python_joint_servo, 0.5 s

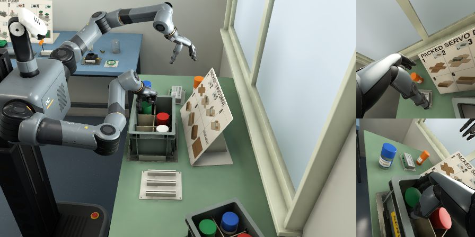R joints 77 12 -74 100 46 -70 58, 444 258 981, -1 1 -100, 68 74 0, 40, tips 16 7 123, 27 84 125, 6 44 66, -13 42 59. L joints 84 92 -64 87 -102 81 -134, 603 390 1174, 0 1 -100, -87 -50 0, 96, tips 17 13 122, 29 -106 123, 6 -107 125, -18 -107 121. Torso joints 649. Base. Camera 649 -1011 1894, -3 79 -61, 100 7 4
right.servo_j([1.347, 0.208, -1.288, 1.738, 0.802, -1.223, 1.019])
right.gripper.move(0.040)
right.move_thumb(0.016, 0.007, 0.123)
right.move_index(0.027, 0.084, 0.125)
right.move_middle(0.006, 0.044, 0.066)
right.move_ring(-0.013, 0.042, 0.059)
left.servo_j([1.469, 1.598, -1.111, 1.522, -1.785, 1.406, -2.346])
left.gripper.move(0.096)
left.move_thumb(0.017, 0.013, 0.122)
left.move_index(0.029, -0.106, 0.123)
left.move_middle(0.006, -0.107, 0.125)
left.move_ring(-0.018, -0.107, 0.121)
torso.move(0.649)
base.move(0.000, 0.000, 0.000)

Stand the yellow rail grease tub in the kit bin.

right.servo_j([1.415, 0.223, -1.184, 1.764, 0.896, -1.309, 0.988])
right.gripper.move(0.048)
right.move_thumb(0.017, 0.002, 0.123)
right.move_index(0.028, 0.090, 0.125)
right.move_middle(0.006, 0.044, 0.074)
right.move_ring(-0.013, 0.040, 0.066)
